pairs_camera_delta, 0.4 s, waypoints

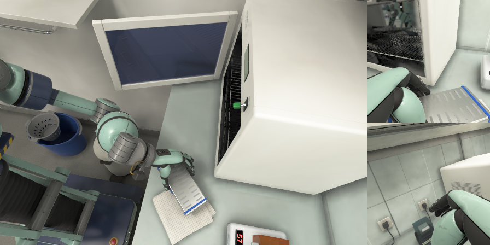R -149 366 169, 69 1 72, 56 61 -55, 96, tips 15 -12 123, 21 106 124, 4 106 125, -13 107 122. L -14 179 639, 24 80 55, -84 45 -30, 76, tips 14 -2 126, 20 -93 127, 3 -92 126, -12 -93 121. Camera 723, 6 -52 -85

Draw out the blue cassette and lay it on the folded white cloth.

R: position x=+0 y=+0 z=+0 rotation rx=+0.1 ry=+0.1 rz=-0.1 | L: position x=+2 y=+63 z=-7 rotation rx=-0.7 ry=+4.4 rz=+4.6 grip=-15 thumb thumb_x=+0 thumb_y=-26 thumb_z=+0 index index_x=+0 index_y=+10 index_z=+1 middle middle_x=+1 middle_y=+15 middle_z=-1 ring ring_x=+0 ring_y=+1 ring_z=+0
